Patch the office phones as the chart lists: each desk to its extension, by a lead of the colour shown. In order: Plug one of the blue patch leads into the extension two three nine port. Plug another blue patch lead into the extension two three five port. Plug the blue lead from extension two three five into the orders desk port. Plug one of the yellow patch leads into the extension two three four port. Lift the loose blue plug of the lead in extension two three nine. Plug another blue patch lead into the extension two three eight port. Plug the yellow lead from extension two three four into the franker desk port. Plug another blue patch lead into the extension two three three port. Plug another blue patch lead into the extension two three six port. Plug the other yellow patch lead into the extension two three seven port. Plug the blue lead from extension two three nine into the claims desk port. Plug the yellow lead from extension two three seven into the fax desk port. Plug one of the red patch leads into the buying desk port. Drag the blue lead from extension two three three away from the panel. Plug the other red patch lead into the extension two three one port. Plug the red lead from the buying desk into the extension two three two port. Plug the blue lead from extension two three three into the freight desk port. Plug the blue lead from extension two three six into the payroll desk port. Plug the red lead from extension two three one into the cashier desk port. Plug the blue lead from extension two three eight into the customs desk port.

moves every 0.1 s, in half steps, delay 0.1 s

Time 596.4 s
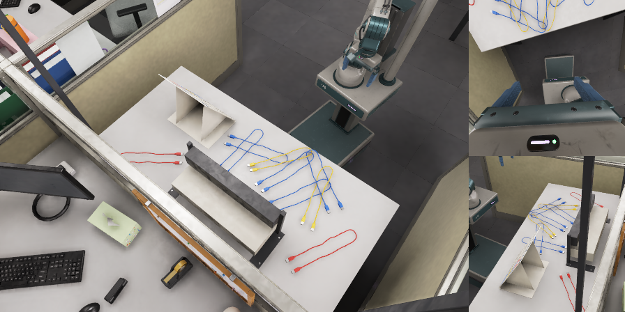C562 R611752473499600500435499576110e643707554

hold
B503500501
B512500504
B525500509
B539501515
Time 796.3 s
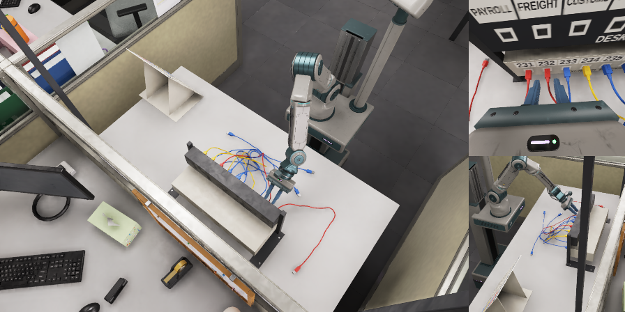C562 R526832375456569443421500561028e560723464

R542504524512466493500
R540512519512464493500
R539514520510462495500
R539514518512462496500
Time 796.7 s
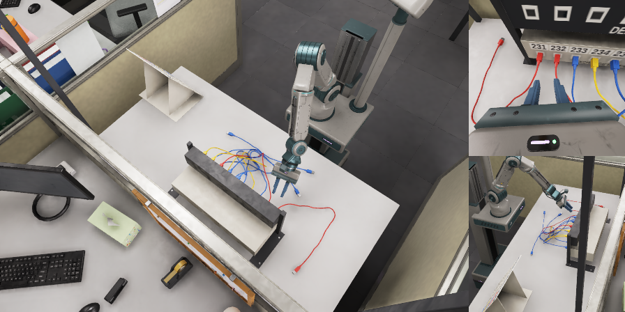C562 R535832381472575440409500543028e561719471

R539514518512462496500
R539514518512464496500
R536514521511464498500
R538514519513462499500
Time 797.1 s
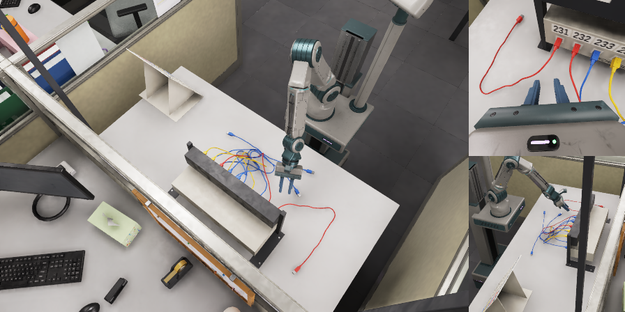C562 R543835385490580441401500517028e557720475

R539514520513462499500
R539514520512464500500
R535516523512464500500
R534518522513464501500
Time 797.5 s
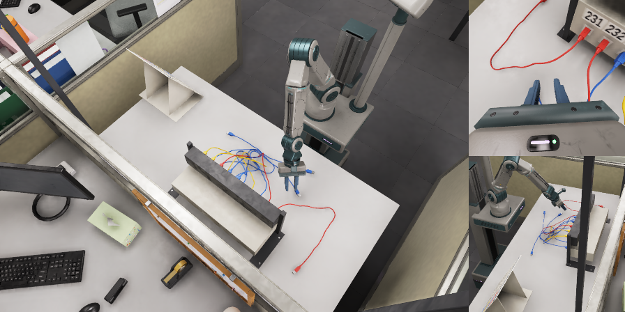C562 R551838389505585448400500491028e556720476

R532524520512464503500
R533532519512466503500
R525540516508474503500
R515546510506484502500
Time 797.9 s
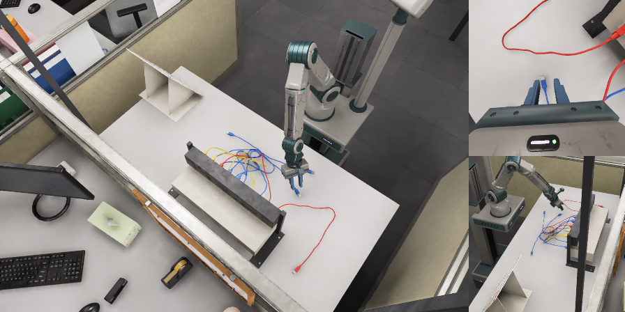C562 R558843393515590458406500466028e554722473

R507538504
R502520501
hold
hold
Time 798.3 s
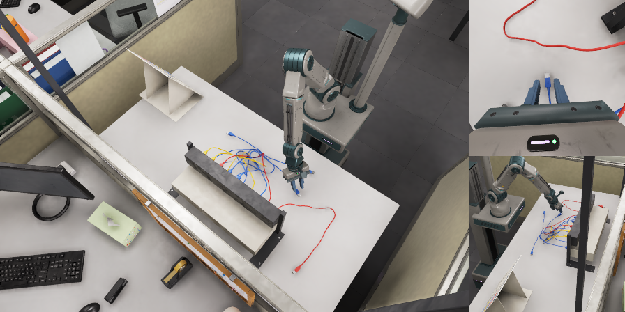C562 R560850394517591462409500459028e551725469

hold
R500512500500498500500
R500522500
R498530499500498500500
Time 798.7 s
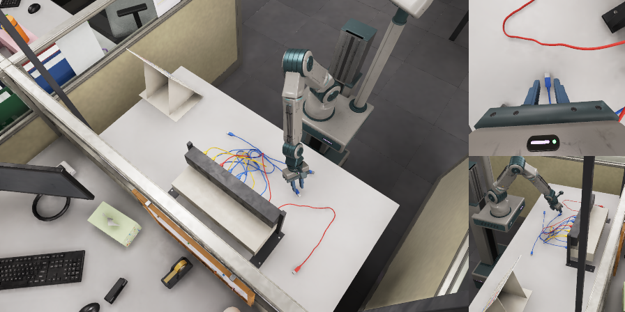C562 R560851395518591462409500459028e550726469

R498530499
R497530501499498502500
R498526499
R500514500
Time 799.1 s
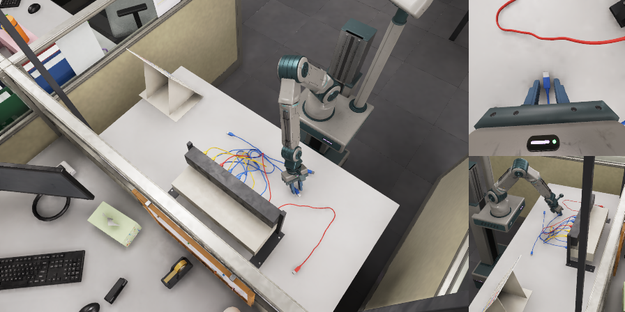C562 R559858394517591462409500458028e547730465

hold
hold
R500500500
R500502500498500499472
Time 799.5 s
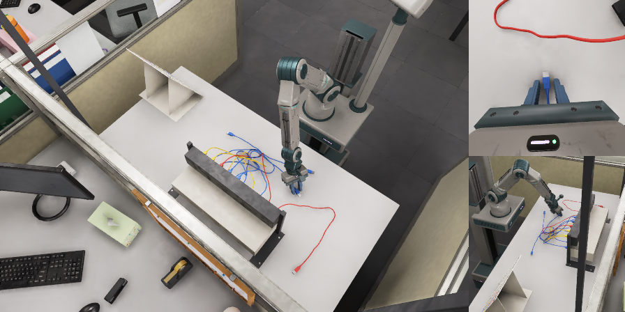C562 R559859394517591462410499457028e546731464

hold
hold
R500500500
R500496500
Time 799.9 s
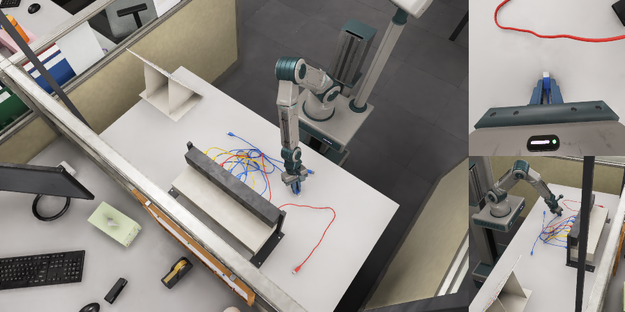C562 R559859394518590461410500457013e545731465

R500478500
R500454500
R496428500502506501500e553450532
R490412496502514501500e569444537
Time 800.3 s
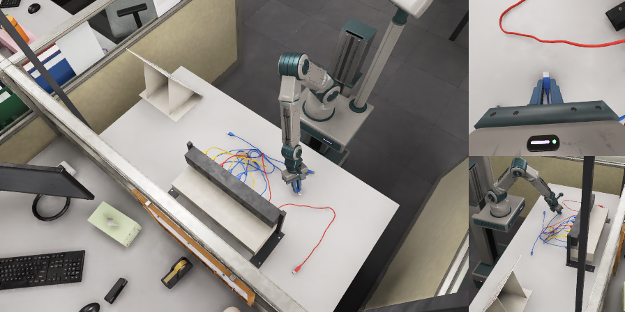C562 R559853394518590461409499458013e547728467

R484416492500524500500e571450534
R475432491501532498500e565462525
R470448488501536498500e558472513
R471456486500536500500
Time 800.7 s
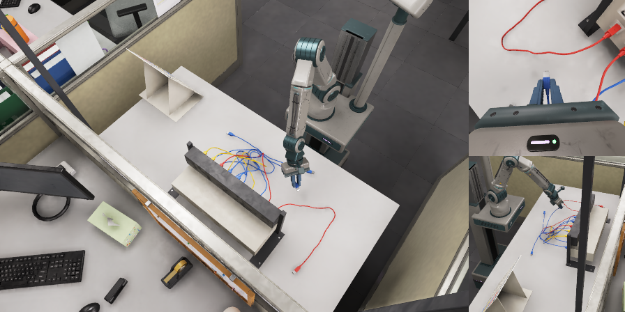C562 R555837393510591459403500475013e561718474

R471460489500538500500
R470462491500538500500
R470464491500538500500
R470464491500538500500
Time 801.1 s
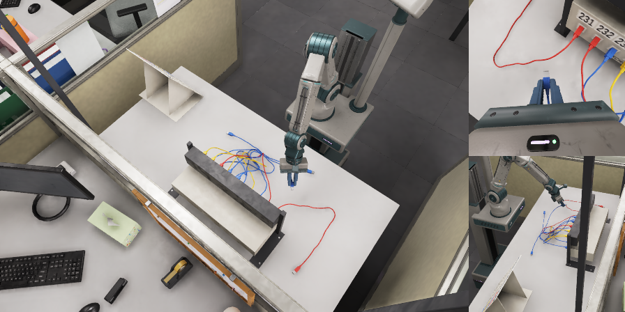C562 R549828391499591458400500502013e571714475

R470462491500538500500
R470462491500538500500
R472464492502538501500
R470462491502538501500
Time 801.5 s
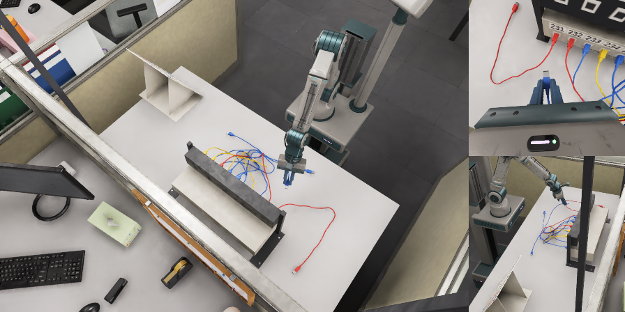C562 R543821389488591459404500529013e579713475

R471464489500536500500
R468468487500536500500
R464472479500534500500
R459478471500530500500
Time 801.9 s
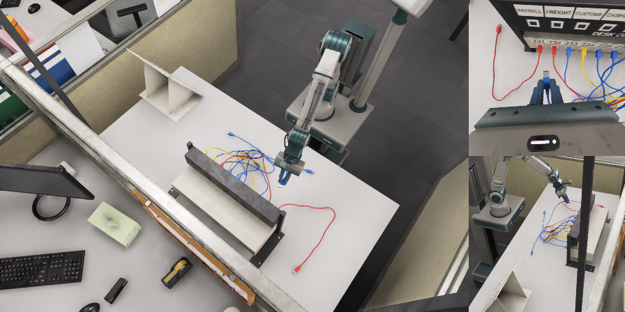C562 R537813386478591464415500552013e583712474

R454490461500522500500
R454500454500514500500
R460506455500508500500
R469508463
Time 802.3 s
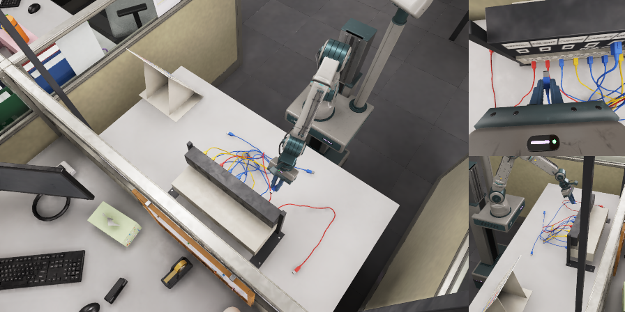C562 R527812378473591468423500564013e582715466

R482506479
hold
hold
hold
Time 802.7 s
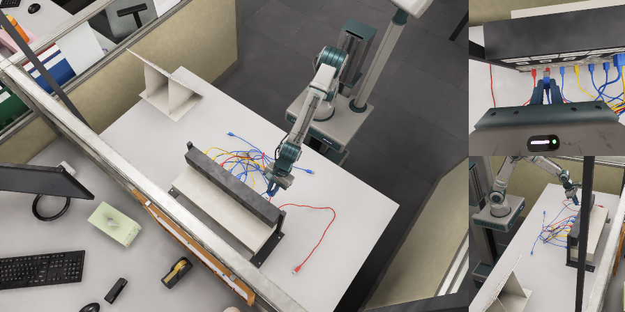C562 R524813374473591468424500565013e579718461

hold
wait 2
R494498494
R488496490
R485496486
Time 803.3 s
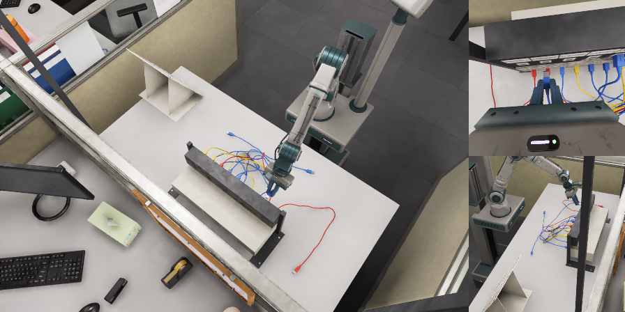C562 R524812374473591468424500565013e579718461

R487498487
R490498489
R493500493
R493500493
